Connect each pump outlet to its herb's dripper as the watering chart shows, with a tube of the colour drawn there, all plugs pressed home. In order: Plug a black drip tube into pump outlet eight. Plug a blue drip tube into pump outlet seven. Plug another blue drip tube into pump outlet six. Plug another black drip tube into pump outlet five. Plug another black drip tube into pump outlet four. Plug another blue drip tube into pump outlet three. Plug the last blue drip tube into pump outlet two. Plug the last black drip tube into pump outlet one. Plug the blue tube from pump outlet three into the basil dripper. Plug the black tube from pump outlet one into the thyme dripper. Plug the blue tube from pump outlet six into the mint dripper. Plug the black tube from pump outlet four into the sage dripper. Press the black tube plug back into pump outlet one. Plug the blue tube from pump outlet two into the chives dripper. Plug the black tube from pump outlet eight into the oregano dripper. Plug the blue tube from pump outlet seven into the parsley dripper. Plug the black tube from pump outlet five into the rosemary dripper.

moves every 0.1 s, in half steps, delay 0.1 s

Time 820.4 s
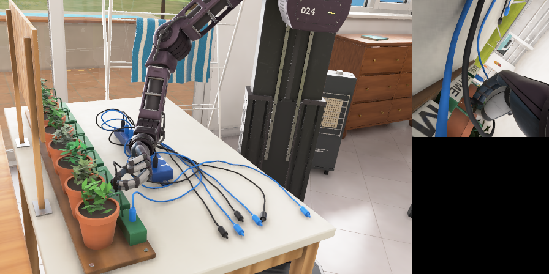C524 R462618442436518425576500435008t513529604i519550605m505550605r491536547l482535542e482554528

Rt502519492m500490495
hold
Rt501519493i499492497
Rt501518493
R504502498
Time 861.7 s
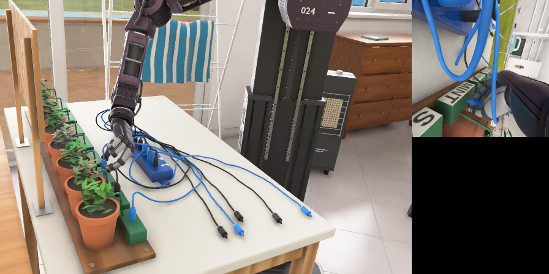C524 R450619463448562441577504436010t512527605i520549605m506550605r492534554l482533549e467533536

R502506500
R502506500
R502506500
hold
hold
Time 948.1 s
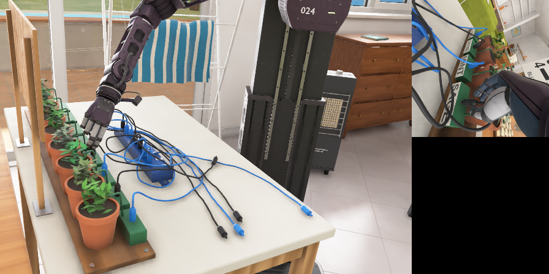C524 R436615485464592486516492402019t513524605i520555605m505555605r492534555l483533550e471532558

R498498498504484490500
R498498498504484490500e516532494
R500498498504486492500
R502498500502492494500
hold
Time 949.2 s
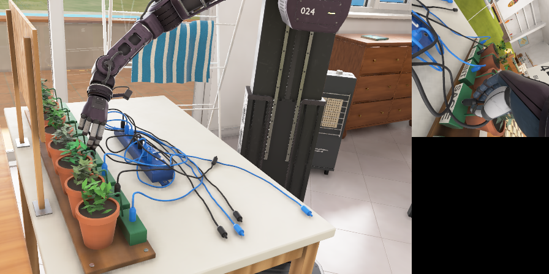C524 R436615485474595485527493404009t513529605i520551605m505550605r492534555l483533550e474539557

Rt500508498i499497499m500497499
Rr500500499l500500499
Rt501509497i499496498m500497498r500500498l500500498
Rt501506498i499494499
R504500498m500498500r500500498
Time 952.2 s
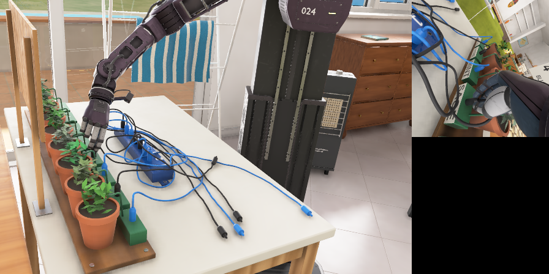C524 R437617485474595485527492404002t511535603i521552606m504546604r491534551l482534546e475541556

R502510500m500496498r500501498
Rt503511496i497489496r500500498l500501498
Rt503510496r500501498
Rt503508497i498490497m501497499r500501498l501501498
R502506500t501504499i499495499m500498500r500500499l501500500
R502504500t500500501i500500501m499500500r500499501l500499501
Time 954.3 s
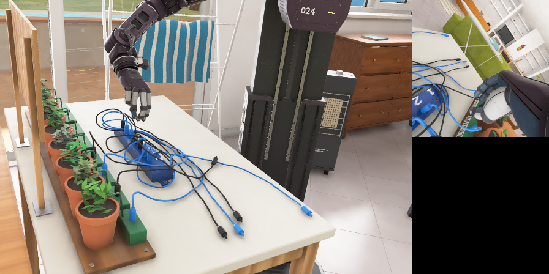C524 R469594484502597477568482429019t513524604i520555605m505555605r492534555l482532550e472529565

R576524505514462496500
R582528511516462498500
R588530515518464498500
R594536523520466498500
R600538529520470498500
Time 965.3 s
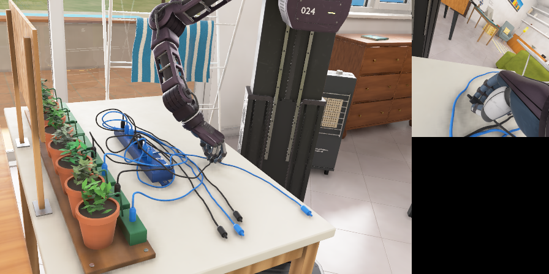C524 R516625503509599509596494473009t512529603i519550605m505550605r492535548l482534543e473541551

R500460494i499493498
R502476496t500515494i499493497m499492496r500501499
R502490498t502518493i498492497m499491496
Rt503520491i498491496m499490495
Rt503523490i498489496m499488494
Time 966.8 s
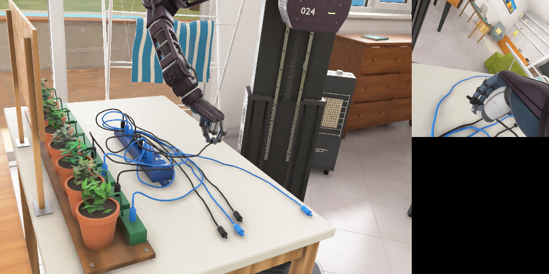C524 R514611500508598484594487467009t512529603i520550604m505551604r492536547l482535543e471529563

R490474490462520502500i498491497
R490476488464522504500t502519492
R492476488466522504500t502520492i499490496m499490495
R492478486468524504500
R490482486468528504500t503521491i499489496
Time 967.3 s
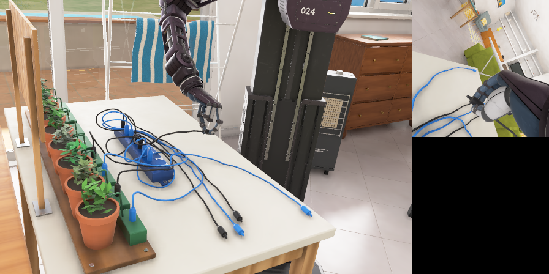C524 R511604498501590457588479457009t512529603i519550605m505551604r492536547l482535543e481532578

R490484484470530506500
R488484482474532510500
R488484482478532512500
R486486482480534514500
R484488482482534516500
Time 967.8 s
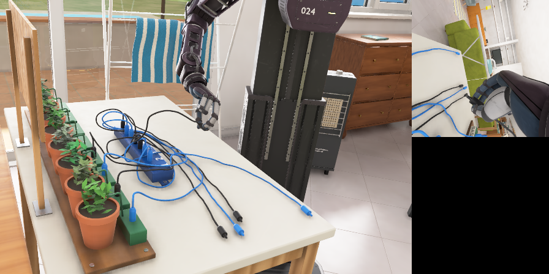C524 R506599493479575438575471440009t512529603i520549605m505551604r492536547l482535543e504541591

R484492482486534518500
R482494482488534520500t503520492i498490496
R482494484492532520500e488500494
R480496486494530522500e466496486
R478500488496530524500e472504482
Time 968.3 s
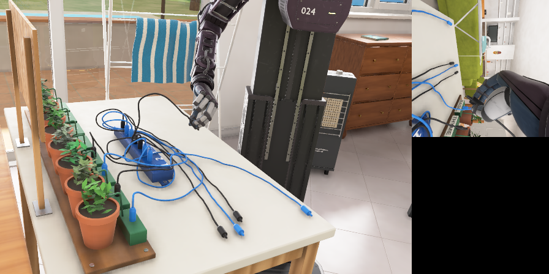C524 R500597489450563440559475424009t512529604i519550605m505550604r492536547l482535543e506543591

R474502486496530526500e498520482
R472504488498530528500
R468508488500530530500
R462514488500528530500
R458520486500528532500
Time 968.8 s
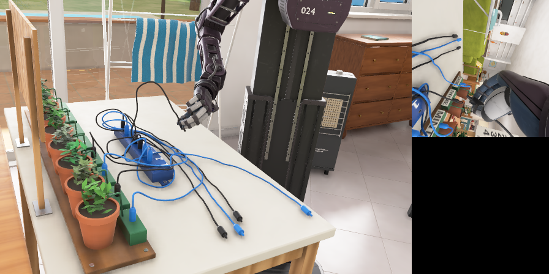C524 R492597487423546455543485411009t512529604i519550605m505550604r492536547l482535543e511551586

R452530486502526534500
R456540484502524532500
R462548482500520526500
R472550482500514518500
R482546486
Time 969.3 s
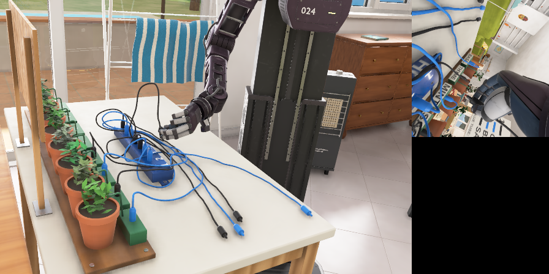C524 R480606484407524473526494404009t512529604i519550605m505550604r492536547l482535543e517562575

R490532492
R496516498
R500504500
hold
hold
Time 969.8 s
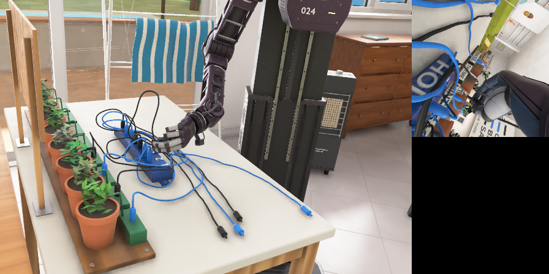C524 R478612483406522474525495403009t512529604i519550605m505550604r492536547l482535543e516564572

R502500498500500502500
R502502498
R502510498500500500500
R500520498500500498500
R500528498
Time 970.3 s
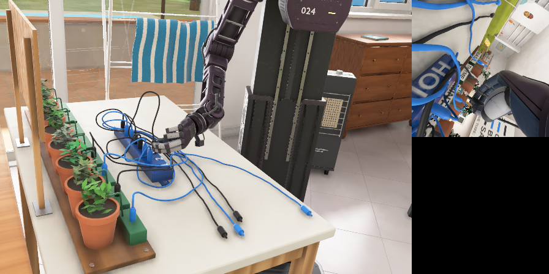C524 R478614483406522474525495403009t512529604i519550605m505550604r492536547l482535543e516564571

R500532498
R502530500
R502524500
R502516500m500491496
R502510498
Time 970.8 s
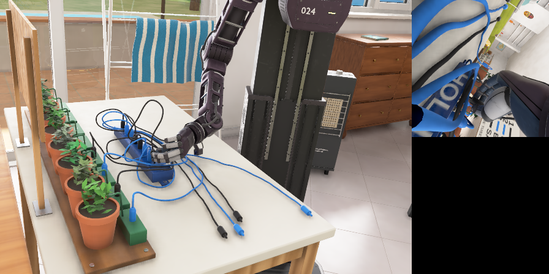C524 R478620483406522474525495403009t512529604i519550605m505550604r492536547l482535543e515566567

hold
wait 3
R502502500
R504504500
R504504500
R502504498
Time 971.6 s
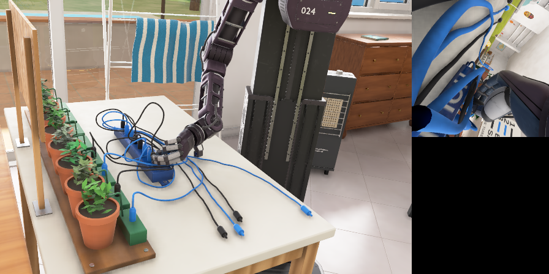C524 R478621483406523474525495403009t512529604i519550605m505550604r492536547l482535543e515566567

R500506498t503522491m499490496
R500506498
hold
hold
Rt503521492i499490497
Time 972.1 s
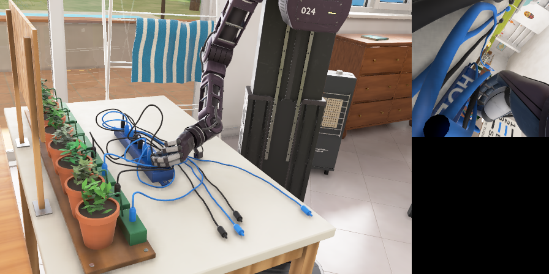C524 R478622483406523474525495403009t512529604i519550605m504551605r492536547l482535543e515567566

Rt503520492
Ri499491497
Rt503518493m501491496
R502502500500500498500t504526488i498487495m500487494
R504502500500498496500t505532483i497484493m500483492
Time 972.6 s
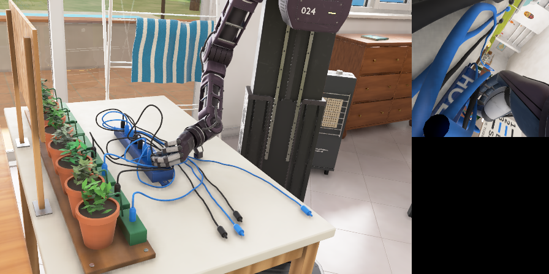C524 R478622483406523474525495403009t512529604i520550605m505551605r492536547l482535543e515567566

R504502500502498496500
R504502500502500496500m501484492
R504502500t506532484
R506504498500500496500t506531485i498485494m504487494
Rt505530486i498486494
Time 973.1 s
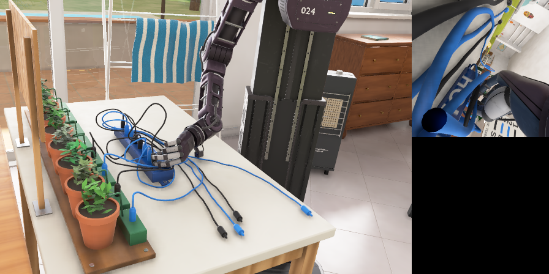C524 R478623483407526474525494403008t511528604i519549605m500549604r492536547l482535543e515566567

R504506500502500496500t505528487i498487495m504488494
R504508500502500496500t505525489i497488495m504488494
R504508502502500494500t505523491i498490496m503489495
Rt505520493i498491497m501490496
Rt505518494m499491496
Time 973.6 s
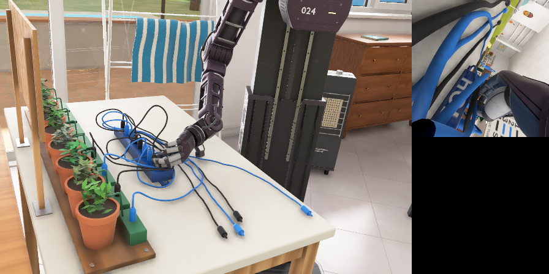C524 R479623483408529474525494403008t510529604i519549605m506550605r492536547l482535543e515566567

Rt504516495i499492498
R502506500t504514496i499493498m499492497
Rt504512497i500494498m500493498
Rt504510497m500494498
Rt504509498i500495499m500495498r500500501
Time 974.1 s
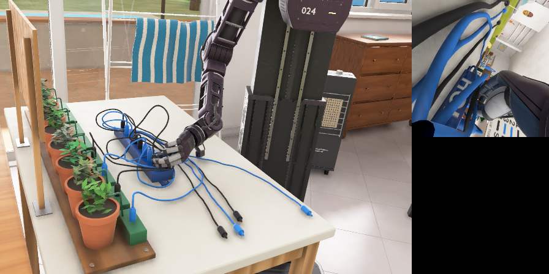C524 R479623483408529474525494403009t510528605i519549606m505550606r492536547l482535543e515566567

Rt503507498i500496499l500499501
Rt503506499i500497499m500496499r500499503l500499502
R502506500t503505499r500499503l500499503
R504506500m500497499r500499503l501499503
R506506498t503505499r500499503l501499503
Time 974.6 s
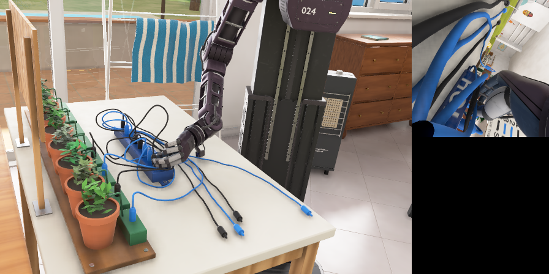C524 R479623483408529474525494403010t510527605i520550606m505550606r492535550l482534545e515566567

Ri500498499
Rt503504499r500500502l500500502
hold
Ri500498500r500500501
Rt502508498i500496499m500496498
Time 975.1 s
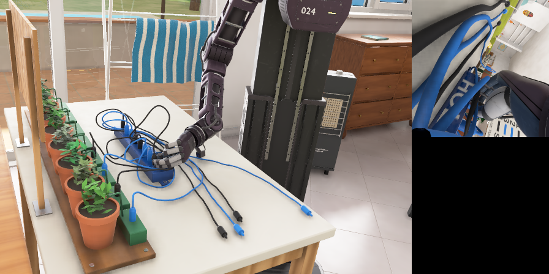C524 R479624483408530474525494403011t511527605i520549605m505550606r492534553l482533548e515566567

Rt503511498i500495499m500494498r500500499l500500499
Rt502510498i500496499m500496498
R502500500t502504499i500500499m500499499r500500501l501500500
Rt502498499i500504500m500503499l500500501
Rt502496499i500505500m500504499
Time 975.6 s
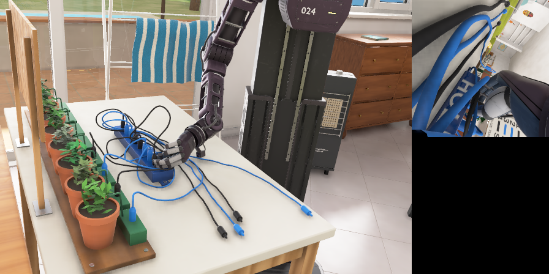C524 R479624483408530474525494403010t511527605i520549606m506551606r492534553l482533548e515566567

R504498498504502494500i500505500m499504499r500500502l500500501
R502494498506506482500i500505500l500500501
R500488498508510470500i500504500m500501500
R500486498508512466500i500503500l500500501
R500484498508510466500i500499500
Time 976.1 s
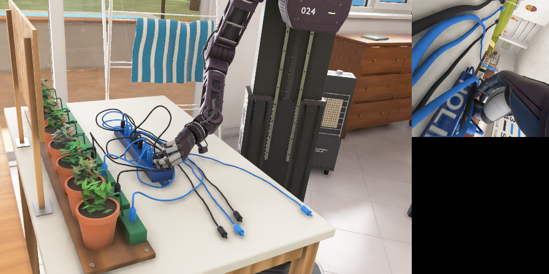C524 R479623483412544480520495402020t513524604i520556605m505555605r492534555l482533549e519566570

R498484496506510468500
R498486496506512466500
R498488498506512466500
R500488498506512466500
R500488498506512466500
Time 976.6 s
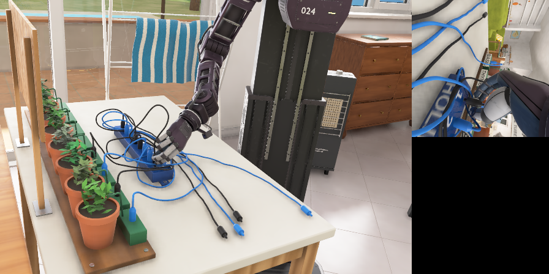C524 R479620483427568491509496400019t513524604i520555605m506555605r492534555l482533550e508561571

R498488498504512464500
R498488498502512464500
R498490498502512464500
R498494498502512466500
R496496498502512466500
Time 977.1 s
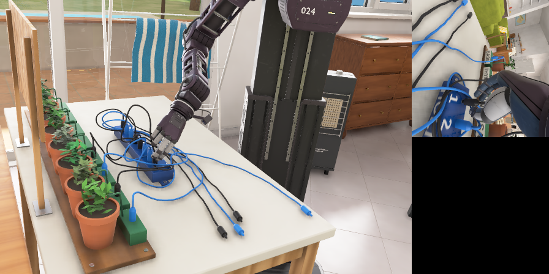C524 R479618483451587499498498400019t513524604i520555605m506555605r492534555l482533550e496555569

R496496498500514466500
R496496498498512470500
R498498498498510476500
R498498498500506484500
hold
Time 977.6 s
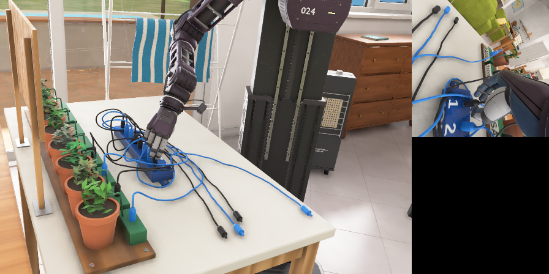C524 R478618483473596502488499401019t513524604i520555605m506555605r492534555l482533550e490551568

hold
Rl501499500
hold
hold
hold
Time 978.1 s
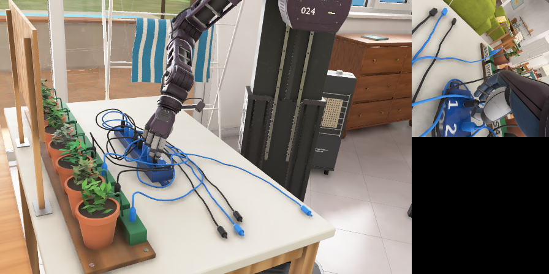C524 R478618483476597503487500401019t513524604i520555605m506555605r492534555l483532550e489551567

R500500498t500504500i500496500m500496500
R498502498l500501500
Ri500495500m500495500
R500500498t500503500i500495500m500495500
R502500498t500503500
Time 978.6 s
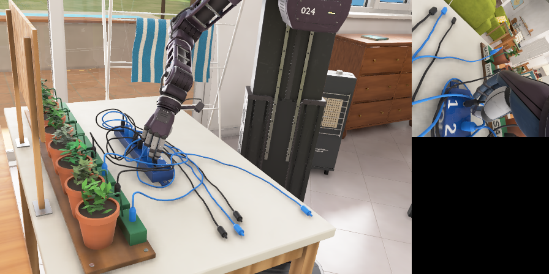C524 R478618483476597503487500401010t513528604i520550605m506550605r492534555l483533550e488550567

R506500500t500503500
R508502502t500507498i499496498m499496498
R506504502t503524490i497487495m499488494r500500498l500500498
R504508502t505535479i496481491m498482489
R504512502t505533481i497484493m499482490r500500497l500500498
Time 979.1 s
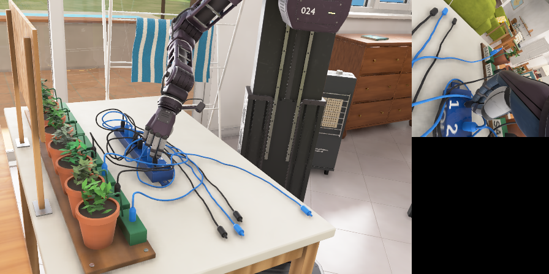C524 R478618483476597503487500401002t513533603i519545604m505549605r492534554l482533548e489551567

R504514504t504528484i497486493m499483490l500500498
R502518506t503522488i497489494m498483491r500500498
R502518504t503517492i498494497m500484492r500500498l500500498
R502518500t502511496i498497499m500486494r500500498
Rt503506498i501499500m496489496r500500498l500501498
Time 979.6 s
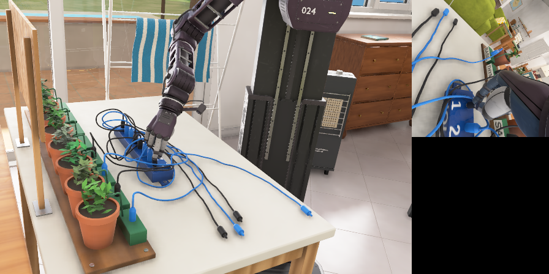C524 R479619483475597502488499401000t510536602i518540603m508551606r492534551l482533546e490552567

R498516500t503501501i501501501m497492498r500500498
R496516502t503502500r500501499
R496514504
R496514506
Rr499501499
hold
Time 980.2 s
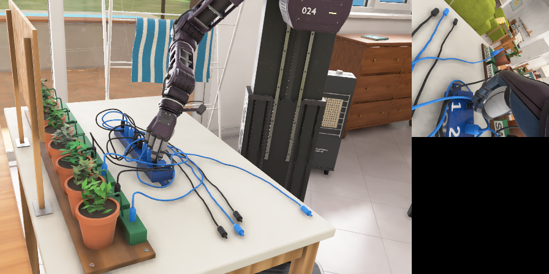C524 R479619483476597502488499401000t512534603i519542604m505550606r492535549l482534544e490552567

hold
R498508504t501502500i500501500m500493498
R500502502t501497501i501506501m500498499r500499502l500500501
R500502502t501492501i501511501m500503499r500499503l501498503
R500502502t500491501i500511501m500505499l500499505
R500498502t500492500m500506499r500500502l500499504
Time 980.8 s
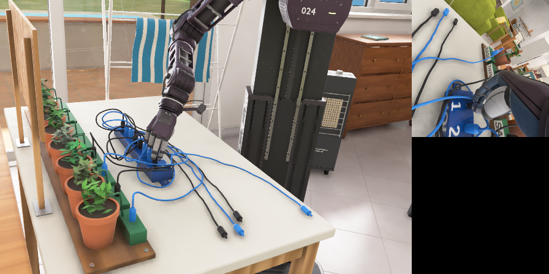C524 R479619483476597503487500401006t513531604i520547605m505550606r491535550l482534546e490552567

R500490502t500496500m500504500r500500502l500500503
Rm500501500
Rr500500502
Rr500500502
hold
hold
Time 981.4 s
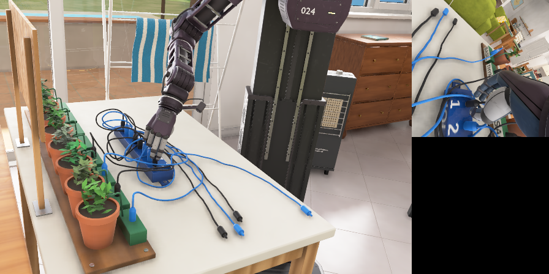C524 R479618484476597503487500401019t513523604i520554606m505555605r491534555l482533550e489551568

R498500498t500504500i500494500m500495500r500499501
R496500498
R496500498t500504500i500494499m500495500
Rt500503500m500496500
R502502500t500503500i500499500m500497500
R504504500t500503500i500501500
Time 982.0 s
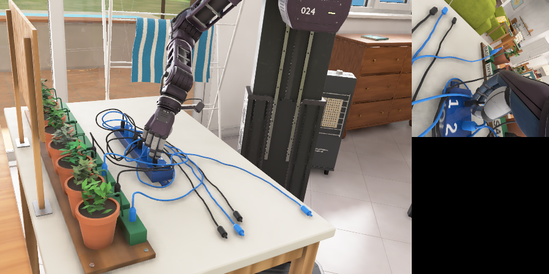C524 R478618483476597503487500401009t513528604i520548605m505550605r491533556l482533550e489551567

R504508502t500504499i499497499m500498499
R504510502t500507498i499495499m500496499r500501498l500500499
R502510502t501508497m500495498r500500498l500500498
R502512502t501509497i499495498r500500498
R502514502t501510497i499494498m499494498r500500498l501500498
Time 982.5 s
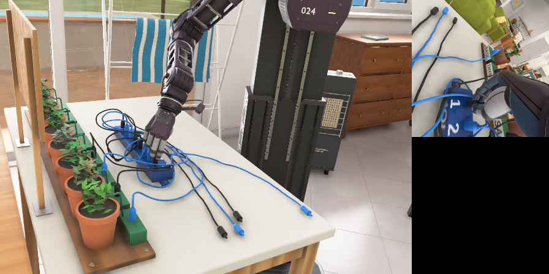C524 R478619484476597503487499401006t512530604i520547605m506548605r491534554l482533549e489551567

R504514500t502512496m499493497
R502514500t502513496i499494498r500501498l500501498
R498514498t503514496i499494498m500492497
R498512500t503515495
R498512502t503516494i499493497m500491496r500500499
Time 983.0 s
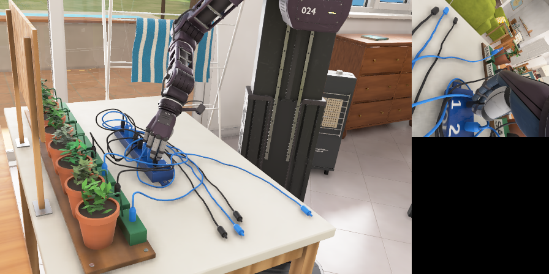C524 R478620483476597502487499401005t511530604i520545605m505548605r492534552l482534546e490552567

Rt503517493i498492497m500490495
Rt503518493m499489495r500501498l501500499
Rt504519492i498491496
R502506502t504520492m499488494r500501498l500501498
Rt504521491i498490496m500487494r500501498
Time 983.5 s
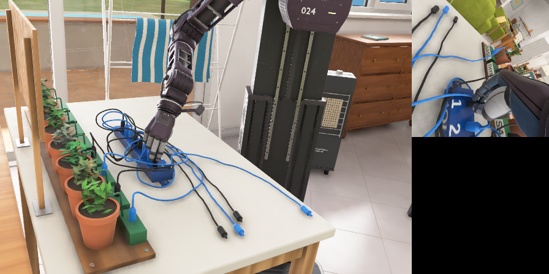C524 R478620483476597503487500401002t511532603i520544604m504549606r492535550l482534545e490552567

Rt504519492i497492497m500488494
Rt504518493i497493497r500501498l500500499
Rt503515494i497494497m500489495l500500499
Rt504514495i498495498
R500502500t503507498i499500499m501494497r500499501l500500501
R500500500t503497501i501507501m501502499r500499504l501498505
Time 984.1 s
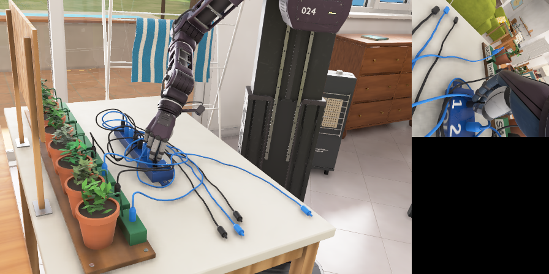C524 R478620483476597503487500401002t510532603i520544605m504549606r492536547l481535543e490552567

R500498500t502492501i501510501m501506499r500498505l501497505
R508492498t502491501i501510501l501499505
R524480494i500507500m501505500l500500503
R536470494500504502500t500497500i499502500m501502500r500500502
R538468494498514506500m501500500e536524508
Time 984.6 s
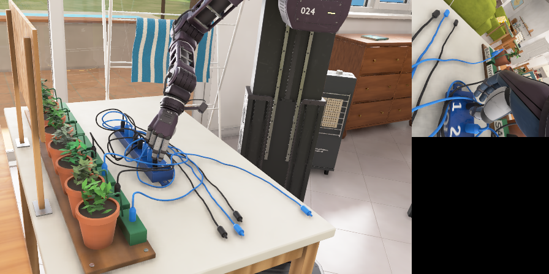C524 R482617483476597503487500401020t513523605i520556605m505556605r492534553l482533550e491552568

R538468496496526510500t500501500m500499500r500500502e558538508
R538470500494532512500r500500502
R536472502494534514500
R532474502492536514500
R526476500492536514500
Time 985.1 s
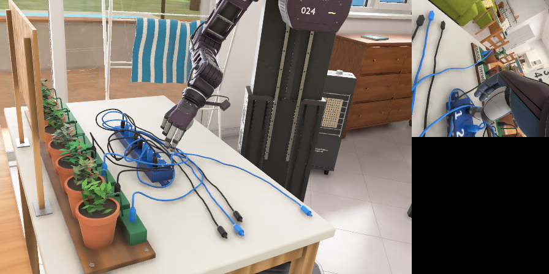C524 R490609483467594506461492408019t513524605i520555605m505555605r492534555l482533550e510563569

R518480500492534512500
R510480498490534512500
R504480498488536512500
R498480496488536510500
R492480494486534508500
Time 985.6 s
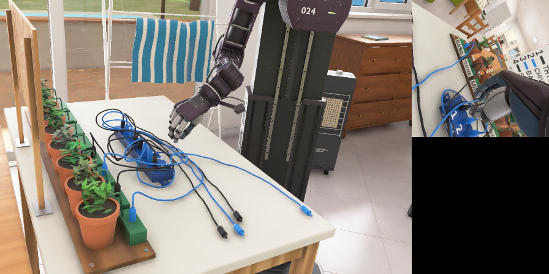C524 R492604483461592508439481423019t513524605i520555605m505555605r492534555l482533550e524569566

R486480492484532506500
R482478492480530500500e522512476
R480474492478528494500e512510478
R482470492478524486500e506506482
R484470494478520480500e500504484
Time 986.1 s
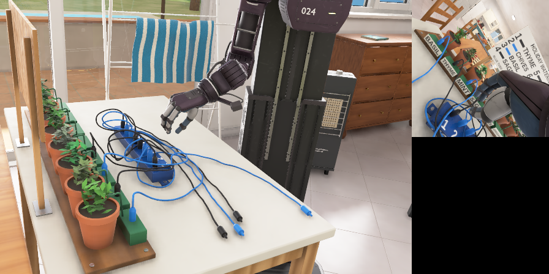C524 R487598481465594502419471448019t513524605i520555605m505555605r492534555l482533550e533573559

R484472496480514474500
R482472496482508470500
R478472494484504468500e482504480
R474474490486502468500e516514454
R470480488490502474500e565522411
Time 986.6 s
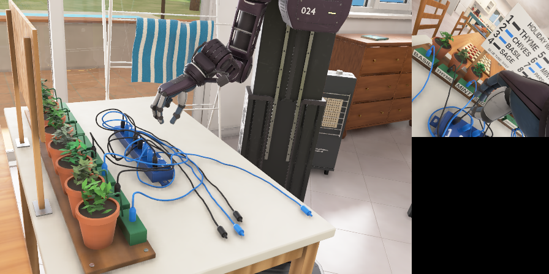C524 R483591480490599489410487458019t513524605i520555605m505555605r492534555l482533550e532574554

R478490490494500480500e591518387
Re567506419
hold
hold
hold
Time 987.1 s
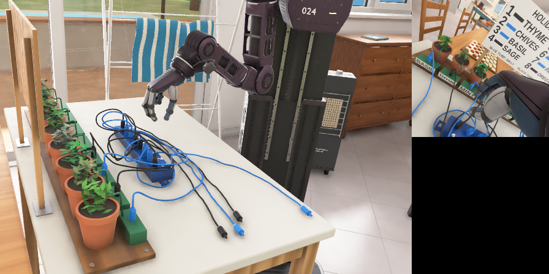C524 R480590478499599486409494458019t513524605i520555605m505555605r492534555l482533550e544576539

R502500500500500500500
B503505500
B508516500
B514529500
B520539500
